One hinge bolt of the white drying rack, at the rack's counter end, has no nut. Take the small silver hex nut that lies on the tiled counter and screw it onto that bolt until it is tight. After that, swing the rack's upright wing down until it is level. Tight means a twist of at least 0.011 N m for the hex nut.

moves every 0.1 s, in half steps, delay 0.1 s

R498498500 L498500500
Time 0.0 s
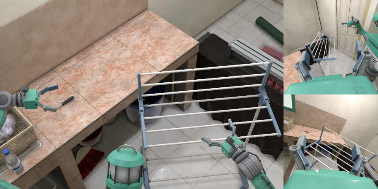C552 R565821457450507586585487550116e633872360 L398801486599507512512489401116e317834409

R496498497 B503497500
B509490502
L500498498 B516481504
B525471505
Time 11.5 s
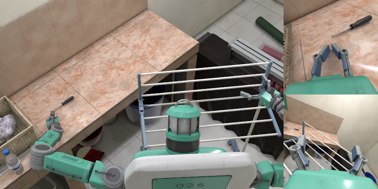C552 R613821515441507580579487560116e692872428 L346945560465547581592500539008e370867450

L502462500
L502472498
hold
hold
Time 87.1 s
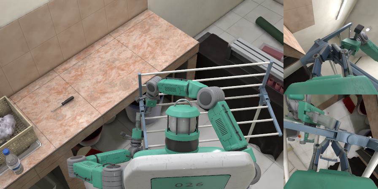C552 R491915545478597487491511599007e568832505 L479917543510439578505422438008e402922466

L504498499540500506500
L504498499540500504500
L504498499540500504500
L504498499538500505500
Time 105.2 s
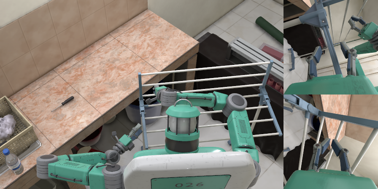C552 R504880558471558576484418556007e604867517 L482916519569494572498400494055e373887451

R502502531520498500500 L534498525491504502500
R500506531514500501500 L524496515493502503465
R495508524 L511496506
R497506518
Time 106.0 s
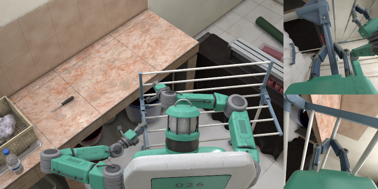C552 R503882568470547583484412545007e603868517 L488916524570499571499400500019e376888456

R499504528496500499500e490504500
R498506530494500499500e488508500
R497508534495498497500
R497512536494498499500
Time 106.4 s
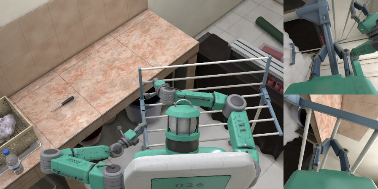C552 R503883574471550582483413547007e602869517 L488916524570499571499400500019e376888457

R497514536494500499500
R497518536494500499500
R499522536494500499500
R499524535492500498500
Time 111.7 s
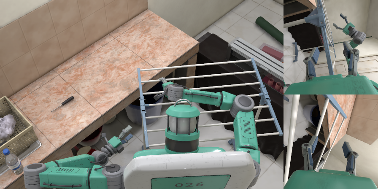C552 R516891572474562574478421558080e612869517 L467908509570500571499400500070e366873430

R546458434508502500500 L487486493
R543462437506502501500
R534468454504500501500
R522476470
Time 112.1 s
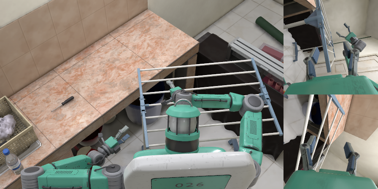C552 R525883559474558578478418553080e622866515 L465906507570499571499400500070e365869423

R511488484502500500500 L502498498
R504494493
hold
R502496498
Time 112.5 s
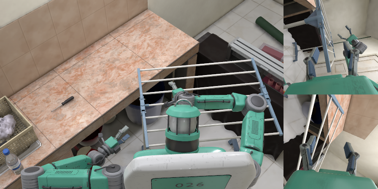C552 R527882556474557578478418552080e625864514 L465906507570499571499400500070e365869424

hold
hold
hold
hold
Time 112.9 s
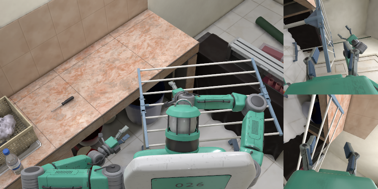C552 R527882556474557578478418552080e625864514 L465906507570499571499400500070e365869424

hold
hold
hold
hold
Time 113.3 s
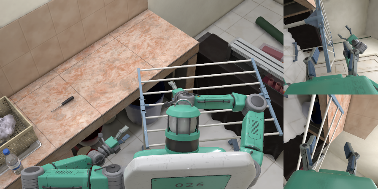C552 R527882556474557578478418552080e625864514 L465906507570499571499400500070e365869424

done
